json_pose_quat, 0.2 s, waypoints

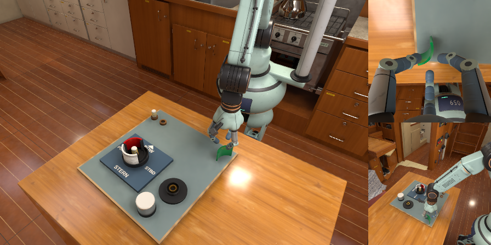R 424 116 90, 0 0 -100, -52 -86 0, 34, tips 0 -25 147, 21 13 146, -21 13 146. Base. Camera 974 342 713, -59 -43 -68, -59 81 0
{"arm": {"position": [0.424, 0.116, 0.090], "rotation": [0.001, 0.963, -0.268, 0.000], "gripper": 0.034, "thumb": [0.000, -0.025, 0.147], "index": [0.021, 0.013, 0.146], "middle": [-0.021, 0.013, 0.146]}, "base": [0.000, 0.000, 0.000]}

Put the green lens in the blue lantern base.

{"arm": {"position": [0.425, 0.114, 0.086], "rotation": [0.001, 0.964, -0.265, -0.001], "gripper": 0.032, "thumb": [0.000, -0.023, 0.147], "index": [0.019, 0.011, 0.146], "middle": [-0.019, 0.011, 0.147]}}
